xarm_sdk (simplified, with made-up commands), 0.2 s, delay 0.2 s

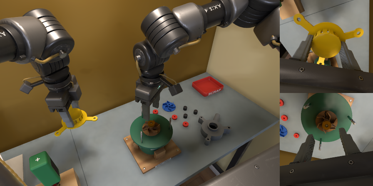R 439 44 1007, 0 0 -100, -57 82 0, 53. L 516 282 1020, 0 0 -100, 90 -43 0, 55. Camera 70 231 1432, 71 -29 -65, -41 -91 -4
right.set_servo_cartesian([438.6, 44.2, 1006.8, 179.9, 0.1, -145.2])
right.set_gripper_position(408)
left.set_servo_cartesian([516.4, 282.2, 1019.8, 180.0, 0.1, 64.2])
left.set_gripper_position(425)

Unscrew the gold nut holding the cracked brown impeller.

right.set_servo_cartesian([438.2, 44.6, 977.0, 179.9, 0.2, -145.1])
right.set_gripper_position(274)
left.set_servo_cartesian([516.2, 282.2, 1019.9, 180.0, 0.1, 64.2])
left.set_gripper_position(350)
